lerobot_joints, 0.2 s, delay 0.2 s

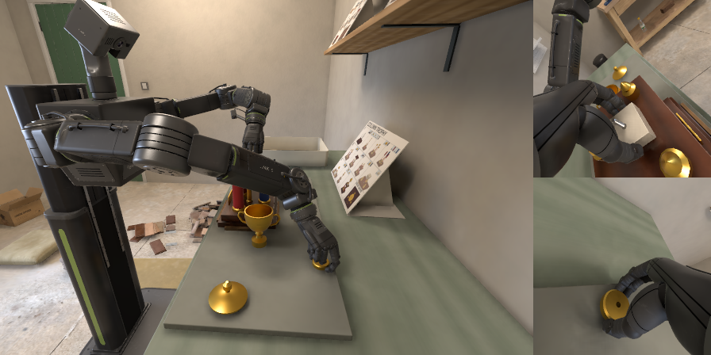R joints 97 22 -127 67 69 -64 102, 669 -226 27, 0 0 -100, 71 -70 0, 38, tips 12 13 105, 20 63 106, 5 63 105, -8 34 55, -18 33 50. L joints 104 36 -96 101 122 -58 -30, 462 19 200, -6 0 -100, -1 100 0, 43, tips 13 -10 104, 20 -66 105, 5 -66 106, -9 -36 47, -18 -35 43. Torso joints 673. Base. Camera 567 -709 440, -6 93 -37, 100 6 0
{"right_j1.pos": 97.2, "right_j2.pos": 22.1, "right_j3.pos": -126.7, "right_j4.pos": 67.1, "right_j5.pos": 69.3, "right_j6.pos": -63.6, "right_j7.pos": 102.1, "right_grip.pos": 47, "right_thumb_x.pos": 12.4, "right_thumb_y.pos": 13.0, "right_thumb_z.pos": 104.6, "right_index_x.pos": 20.0, "right_index_y.pos": 63.5, "right_index_z.pos": 105.6, "right_middle_x.pos": 5.4, "right_middle_y.pos": 63.4, "right_middle_z.pos": 105.4, "right_ring_x.pos": -8.0, "right_ring_y.pos": 33.8, "right_ring_z.pos": 55.5, "right_little_x.pos": -17.9, "right_little_y.pos": 33.0, "right_little_z.pos": 50.0, "left_j1.pos": 103.7, "left_j2.pos": 36.0, "left_j3.pos": -96.2, "left_j4.pos": 101.0, "left_j5.pos": 121.6, "left_j6.pos": -58.0, "left_j7.pos": -30.1, "left_grip.pos": 54, "left_thumb_x.pos": 12.9, "left_thumb_y.pos": -9.8, "left_thumb_z.pos": 104.5, "left_index_x.pos": 19.9, "left_index_y.pos": -66.0, "left_index_z.pos": 105.2, "left_middle_x.pos": 5.1, "left_middle_y.pos": -65.8, "left_middle_z.pos": 105.6, "left_ring_x.pos": -8.7, "left_ring_y.pos": -36.1, "left_ring_z.pos": 47.2, "left_little_x.pos": -18.2, "left_little_y.pos": -34.9, "left_little_z.pos": 42.8, "t1.pos": 672.6, "forward.pos": 0.0, "left.pos": 0.0, "turn_left.pos": 0.0}

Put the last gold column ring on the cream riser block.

{"right_j1.pos": 97.2, "right_j2.pos": 22.1, "right_j3.pos": -126.7, "right_j4.pos": 67.1, "right_j5.pos": 69.3, "right_j6.pos": -63.6, "right_j7.pos": 102.1, "right_grip.pos": 26, "right_thumb_x.pos": 13.7, "right_thumb_y.pos": 27.4, "right_thumb_z.pos": 102.4, "right_index_x.pos": 19.0, "right_index_y.pos": 56.6, "right_index_z.pos": 104.2, "right_middle_x.pos": 5.1, "right_middle_y.pos": 57.6, "right_middle_z.pos": 104.2, "right_ring_x.pos": -8.0, "right_ring_y.pos": 33.8, "right_ring_z.pos": 52.5, "right_little_x.pos": -17.0, "right_little_y.pos": 33.1, "right_little_z.pos": 47.5, "left_j1.pos": 103.2, "left_j2.pos": 35.9, "left_j3.pos": -96.1, "left_j4.pos": 100.8, "left_j5.pos": 121.6, "left_j6.pos": -58.2, "left_j7.pos": -30.8, "left_grip.pos": 60, "left_thumb_x.pos": 12.9, "left_thumb_y.pos": -6.9, "left_thumb_z.pos": 104.6, "left_index_x.pos": 19.7, "left_index_y.pos": -68.7, "left_index_z.pos": 105.4, "left_middle_x.pos": 5.1, "left_middle_y.pos": -68.8, "left_middle_z.pos": 105.9, "left_ring_x.pos": -7.7, "left_ring_y.pos": -35.1, "left_ring_z.pos": 47.2, "left_little_x.pos": -17.8, "left_little_y.pos": -34.5, "left_little_z.pos": 43.2, "t1.pos": 672.6, "forward.pos": 0.0, "left.pos": -0.1, "turn_left.pos": 0.0}
